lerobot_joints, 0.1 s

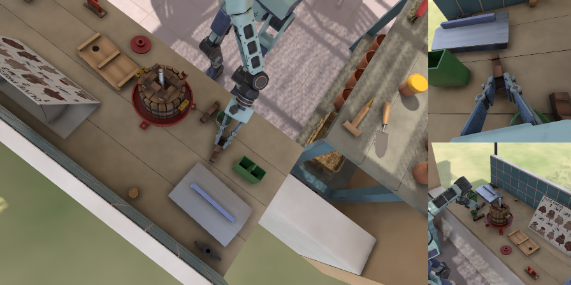R joints -3 69 40 101 40 -45 123, 618 328 36, 69 21 -70, 29 -96 0, 23. Torso joints 394. Base. Camera 944 368 1019, -29 -6 -96, -67 73 16
{"j1.pos": -2.9, "j2.pos": 69.1, "j3.pos": 40.5, "j4.pos": 101.0, "j5.pos": 39.8, "j6.pos": -45.1, "j7.pos": 122.7, "grip.pos": 17, "t1.pos": 393.6, "forward.pos": 0.0, "left.pos": 0.0, "turn_left.pos": 0.0}

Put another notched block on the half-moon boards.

{"j1.pos": -1.6, "j2.pos": 65.1, "j3.pos": 41.3, "j4.pos": 103.5, "j5.pos": 42.3, "j6.pos": -44.1, "j7.pos": 121.5, "grip.pos": 9, "t1.pos": 393.8, "forward.pos": 0.0, "left.pos": 0.0, "turn_left.pos": 0.0}
